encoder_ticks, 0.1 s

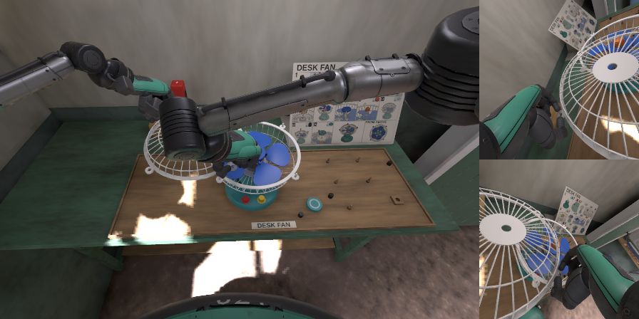R joints 97 11 -102 111 67 -107 140, 375 14 1060, 1 0 -100, 74 -67 0, 5, tips 17 32 106, 18 60 108, 6 45 62, -10 43 56, -22 42 51. L joints 71 56 -71 91 87 -56 -12, 551 209 1061, 0 0 -100, -73 69 0, 5, tips 18 -32 107, 18 -59 109, 6 -44 63, -10 -43 56, -22 -42 52. Torso joints 378. Base. Head 0 49. Camera 88 0 1432, 64 0 -76, 0 -100 0
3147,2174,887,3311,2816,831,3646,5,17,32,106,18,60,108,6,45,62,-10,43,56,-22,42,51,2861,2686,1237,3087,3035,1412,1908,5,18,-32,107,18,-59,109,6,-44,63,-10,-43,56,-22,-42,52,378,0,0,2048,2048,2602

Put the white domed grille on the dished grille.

3201,2258,841,3386,2833,876,3643,0,18,38,103,19,53,105,6,45,62,-10,43,56,-21,42,51,2872,2636,1225,3100,2984,1411,1982,0,19,-39,104,19,-53,105,6,-44,63,-10,-43,56,-22,-42,52,373,0,0,2048,2048,2601
